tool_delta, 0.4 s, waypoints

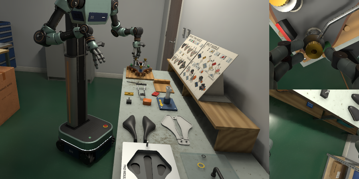R -199 349 1254, 43 83 -36, 35 -52 -78, 126, tips 0 -75 146, 12 74 147, -12 74 147. L 48 415 1838, 1 100 0, -53 0 -85, 31, tips 0 25 145, 12 -23 146, -12 -24 146. Base. Camera 557, 3 38 93, 100 -9 0

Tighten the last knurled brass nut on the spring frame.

R500500500i500500500m500500500 L500499499500500395500t500500500i500501500m500501501
